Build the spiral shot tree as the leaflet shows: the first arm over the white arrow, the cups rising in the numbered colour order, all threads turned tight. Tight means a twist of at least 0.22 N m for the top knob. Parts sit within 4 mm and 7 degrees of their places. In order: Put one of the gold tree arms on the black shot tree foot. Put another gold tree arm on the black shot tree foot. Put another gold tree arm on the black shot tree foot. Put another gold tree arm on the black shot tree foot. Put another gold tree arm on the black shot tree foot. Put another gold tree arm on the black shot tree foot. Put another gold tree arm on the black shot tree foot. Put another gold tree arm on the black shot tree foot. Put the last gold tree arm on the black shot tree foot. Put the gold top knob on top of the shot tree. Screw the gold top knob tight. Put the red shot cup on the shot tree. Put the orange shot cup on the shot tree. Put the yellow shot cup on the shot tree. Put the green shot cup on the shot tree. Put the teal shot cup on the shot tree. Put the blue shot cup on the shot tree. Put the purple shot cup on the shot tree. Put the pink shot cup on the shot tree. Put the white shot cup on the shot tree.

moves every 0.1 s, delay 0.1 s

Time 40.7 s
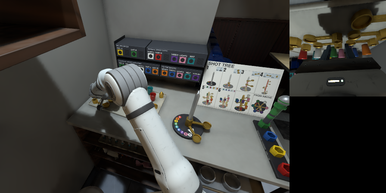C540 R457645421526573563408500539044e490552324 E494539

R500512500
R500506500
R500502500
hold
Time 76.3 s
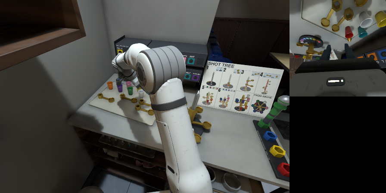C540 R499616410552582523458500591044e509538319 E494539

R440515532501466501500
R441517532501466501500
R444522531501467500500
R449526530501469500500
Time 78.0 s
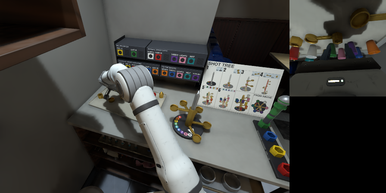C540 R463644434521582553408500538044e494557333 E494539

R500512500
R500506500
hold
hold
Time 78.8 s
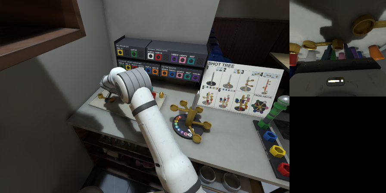C540 R463649435522582553408500539035e494559334 E494539

hold
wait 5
R500493500
R500485500
R502471498500501500500
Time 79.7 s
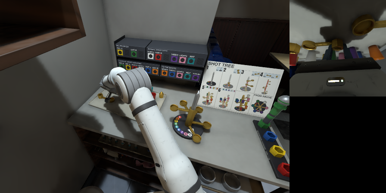C540 R463647435522582553408499539033e494558333 E494539

R507461496500503500500
R517455490500509500500
R528457483500515499500
R539460476500521499500
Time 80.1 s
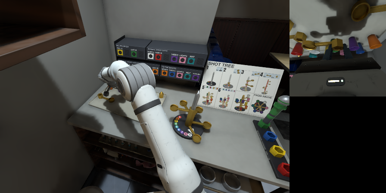C540 R467631432526582551411499546033e498549328 E494539

R547462472500525500500
R552465469500528500500
R553467468499529500500
R553468467499529499500
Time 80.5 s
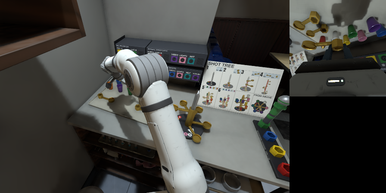C540 R487616420542582539433499575033e507539320 E494539

R553468467500529499500
R553470467500528499500
R553470467499526500500
R553471467499525500500
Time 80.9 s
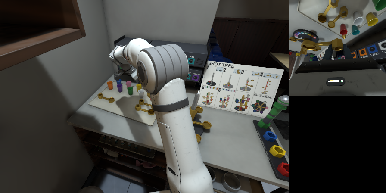C540 R506605409553582522463499593033e513534315 E494539

R553472466500524499500
R553473465500525499500
R552473464499528500500
R552473464499533500500
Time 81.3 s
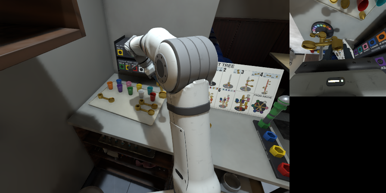C540 R528594395557582503497499600033e523528307 E494539

R551474464499536500500
R552477464500538499500
R551481464500538499500
R545490469499531499500
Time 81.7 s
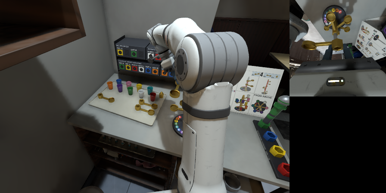C540 R552582378549583472551499586033e534525303 E494539

R537498475499522500500
R526503483499512500500
R517504489500505500500
R508504495
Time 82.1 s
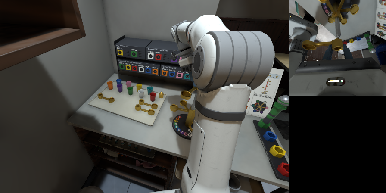C540 R565582368539582459573500569033e538524301 E494539

hold
hold
hold
R500503501
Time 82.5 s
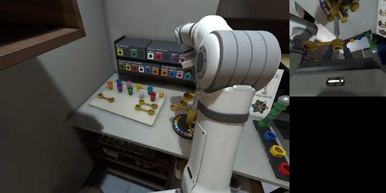C540 R567582368539582459573500569033e539524300 E494539

R500508501
R500513501
R500515500
R500516500
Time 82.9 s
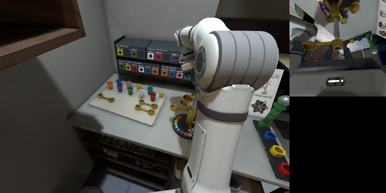C540 R567587368539582459573500569033e539524301 E494539

R500516500
R500516500
R500517500
R500522499
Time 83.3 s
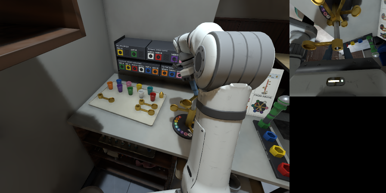C540 R566594368539582459573500569033e539525303 E494539

R500526500
R500532500
R500536500
R500532500
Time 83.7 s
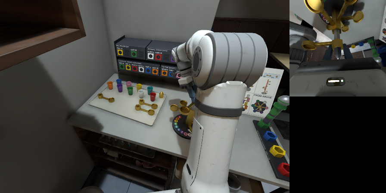C540 R566605368539582459573500569033e539526305 E494539

R500523500
R500514499
R500508500
R501503500
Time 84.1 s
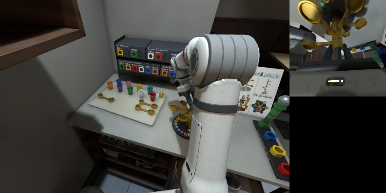C540 R566614368539582459573500569033e539528309 E494539

R501502500
hold
hold
R500500500
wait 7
R500500500500500500511
hold
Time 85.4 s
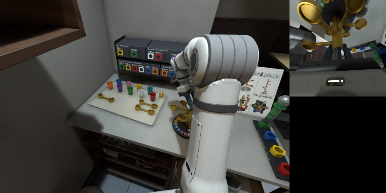C540 R566614368539582459573500569033e539528309 E494539

hold
hold
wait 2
R498496502
R495491505
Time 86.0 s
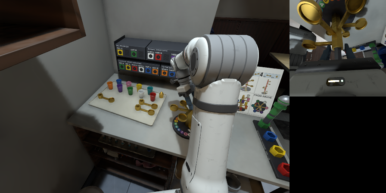C540 R566614368539582459573500569044e539528309 E494539

R489483511500499500500
R483478515501497500500
R473480519501493501500
R464488521502489503500
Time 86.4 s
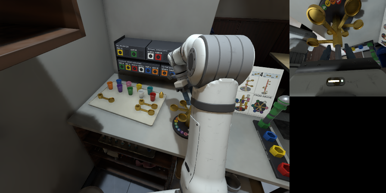C540 R561607373540583461571499571044e536528309 E494539

R453499525503483504500
R446507527503479505500
R442513527503478504500
R441517526503479504500
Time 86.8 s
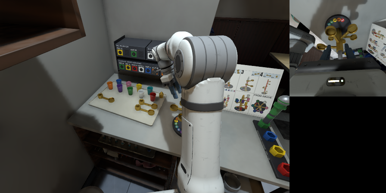C540 R544606382543586472554500584044e530529311 E494539

R441520524502479504500
R441522524501479505500
R443525524501479505500
R444528523501479504500
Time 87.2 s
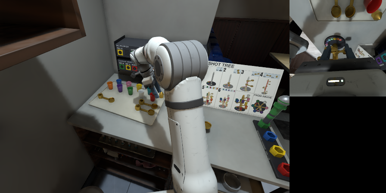C540 R519614393545589488526500597044e520533316 E494539

R448532521501479504500
R453536519501481503500
R467539515500486502500
R480540511500490502500
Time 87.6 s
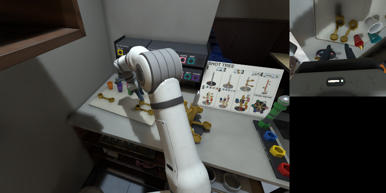C540 R495629402542591503494500600044e508542325 E494539

R492533506
R499522502500498501500
R501510500
hold
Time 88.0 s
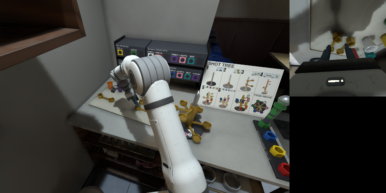C540 R492641404540591505488500599044e506546328 E494539

hold
hold
R500506500
R501512500
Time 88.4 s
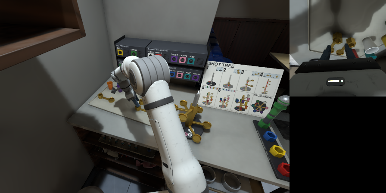C540 R492641405540592505488500599044e505546328 E494539

R501519501
R501521501
R500518500
R500513499
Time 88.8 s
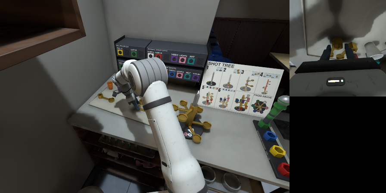C540 R492649405540591505488500599044e505548330 E494539

hold
hold
hold
R499500500501500500460
R500500500500500500460
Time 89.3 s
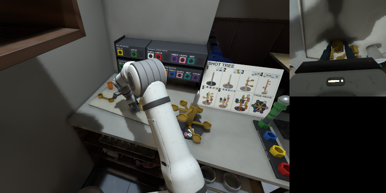C540 R492651405540591505488500599044e504549331 E494539

R500500500500500500460
R500500500500500500460
R500500500
hold
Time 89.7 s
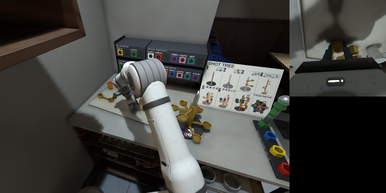C540 R492651405540591505488500599034e504550331 E494539

hold
hold
R500494500
R500486500
R502472499
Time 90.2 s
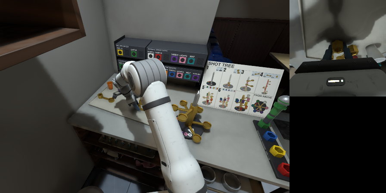C540 R492649405540591505488499599033e504549330 E494539

R505460497500502500500
R514452493500506500500
R523449489500509500500
R533450484500512500500
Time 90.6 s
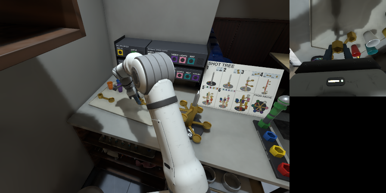C540 R498630402540592503495499600033e510541323 E494539

R538452481500515499500
R542455480499517499500
R543457479499518500500
R544458478499518500500
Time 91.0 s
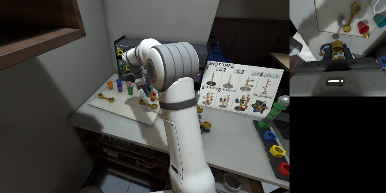C540 R512614395540592495515499599033e518534316 E494539

R545458478500517499500
R545460478500517499500
R546462477500518499500
R548464476499519500500
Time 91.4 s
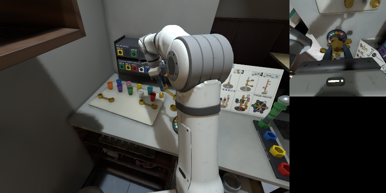C540 R533595384537592484542499591033e529526305 E494539

R549466475499519500500
R550471475500520500500
R549478475500520499500
R544489478499515499500
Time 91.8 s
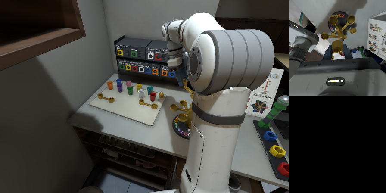C540 R554583374530592474566500575033e537523297 E494539

R537500482499510499500
R526505488
R517506493
R507504497500500500500
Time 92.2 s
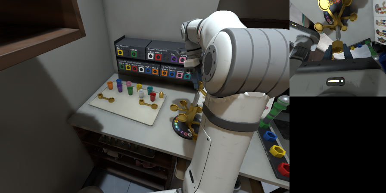C540 R566584368528592471573500569033e540522294 E494539

R502502499
hold
hold
R500504500
R500509500500501500500
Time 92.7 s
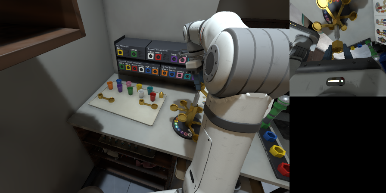C540 R566585368528592471573500569033e540522294 E494539

R500513500
R500515501
R500516500
R500516500
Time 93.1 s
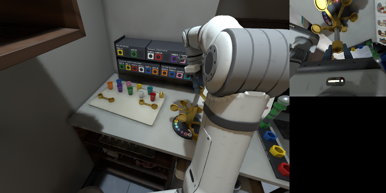C540 R566590368527592471573500568033e540522295 E494539

R500516500
R500518500
R500524500
R500528500
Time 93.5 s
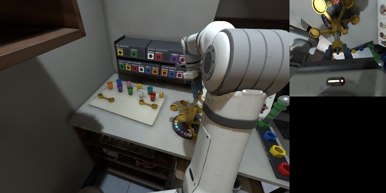C540 R566599368527592471573500568033e540523297 E494539

R500527500
R500522500
R500515500
R500509500
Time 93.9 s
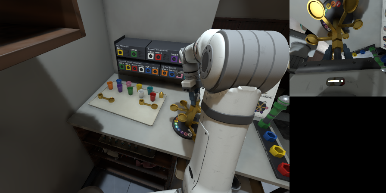C540 R566609368527592471573500568033e541524300 E494539

hold
R500501500
hold
hold
R500500500
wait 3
R500500500500500500511
hold
hold
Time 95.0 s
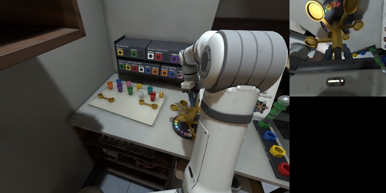C540 R566610368528592471573500568033e541524300 E494539

hold
hold
hold
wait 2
R498494502
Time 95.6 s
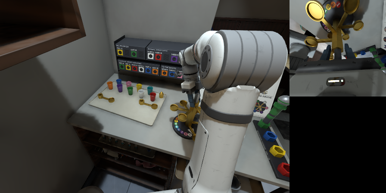C540 R566610368528592471573500568044e541524300 E494539

R496488504
R491479509500499500500
R486475514501497501500
R477479520502493502500
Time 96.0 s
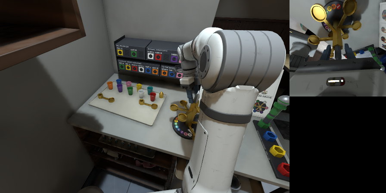C540 R563602372528592472572500569044e539524300 E494539

R468489525502488502500
R458501532503483503500
R450511537504479505500
R447517539503478505500
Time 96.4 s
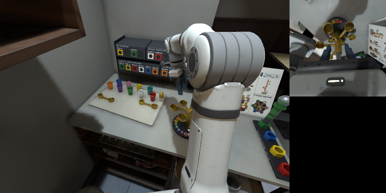C540 R546601385529594482554499584044e534526305 E494539

R446521539502478505500
R447526538502479505500
R448528536502480505500
R448530535502480504500
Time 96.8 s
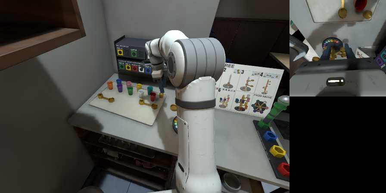C540 R524611400527596493527500596044e526532317 E494539

R448533535501479504500
R451537533501479504500
R456540531501480504500
R466543524501484503500
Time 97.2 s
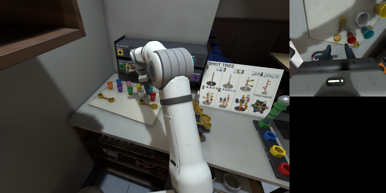C540 R504625414523597501498500600044e517543329 E494539

R477544517500489503500
R489536509500494502500
R497524504501497501500
R500511500
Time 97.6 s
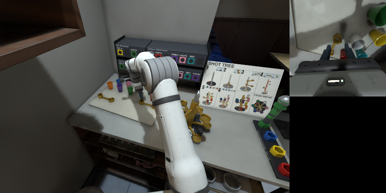C540 R497640418521598503487500599044e513550335 E494539

hold
hold
R500500500
R500501500
R500506500
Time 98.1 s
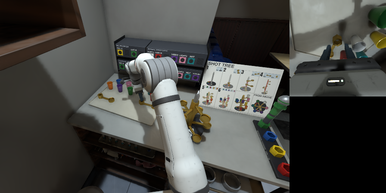C540 R497641419520598504487499599044e513550335 E494539

R501512499
R501519499500501500500
R500522500
R500519500
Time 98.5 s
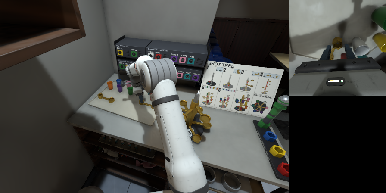C540 R498647419520598504488499599044e513551336 E494539

R500512500
R500505499
hold
R500500500
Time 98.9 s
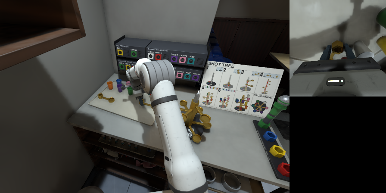C540 R498651418520598504488499599044e512553338 E494539

R500500500500500500460
R500500500500500500460
R500499500500500500460
R500499500500500500460
R500500500500500500466
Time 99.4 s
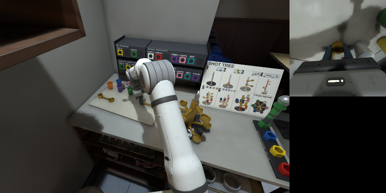C540 R498651418520598503488499599034e512553338 E494539

hold
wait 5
R500493500
R501485500
R502470498
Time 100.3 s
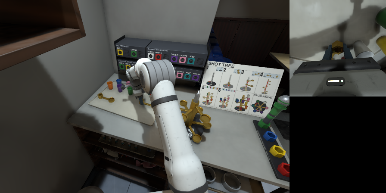C540 R498649418520598503488499599033e513552337 E494539

R505458496500499500500
R514448491500498500500
R523445485500497500500
R531445480499497500500
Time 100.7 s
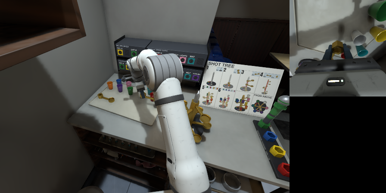C540 R503629415520598504485499599033e517543329 E494539

R535448478499496500500
R537451476499496499500
R538452474500497499500
R539452473500498500500
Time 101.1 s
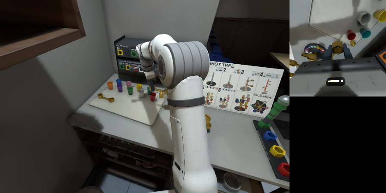C540 R518608405520598505480499598033e526531314 E494539

R540454473500498500500
R540456472500497500500
R541458471499496499500
R544462468499496499500
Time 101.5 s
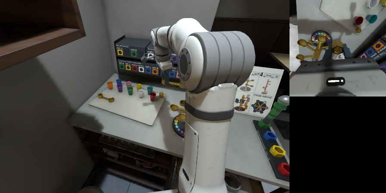C540 R535590393520598506475499597033e533523299 E494539

R546468466
R547478462
R547488462500502499500
R542501466500503499500
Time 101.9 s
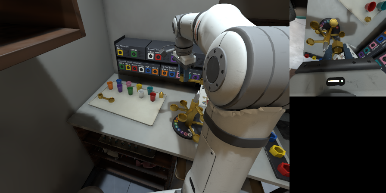C540 R552581380520598506474499596033e537520287 E494539

R535509472500503500500
R525511481
R515508489
R506505496
